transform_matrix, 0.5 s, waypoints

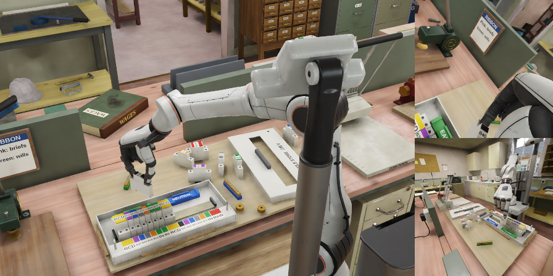R 567 285 186, 0 2 -100, 89 46 1, 22, tips 21 36 177, 21 96 178, 9 62 91, -14 58 82, -31 59 74. Base. Camera -524 566 1009, 77 -36 -53, -44 -90 -3
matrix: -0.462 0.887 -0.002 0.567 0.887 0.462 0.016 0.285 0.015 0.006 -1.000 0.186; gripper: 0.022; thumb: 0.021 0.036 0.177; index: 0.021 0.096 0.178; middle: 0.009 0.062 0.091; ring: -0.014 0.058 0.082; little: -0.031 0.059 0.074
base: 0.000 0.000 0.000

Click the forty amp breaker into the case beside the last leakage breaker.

matrix: -0.025 1.000 0.000 0.507 1.000 0.025 -0.001 0.203 -0.001 0.000 -1.000 0.162; gripper: 0.007; thumb: 0.022 0.051 0.174; index: 0.023 0.082 0.174; middle: 0.009 0.064 0.089; ring: -0.015 0.060 0.079; little: -0.031 0.059 0.073
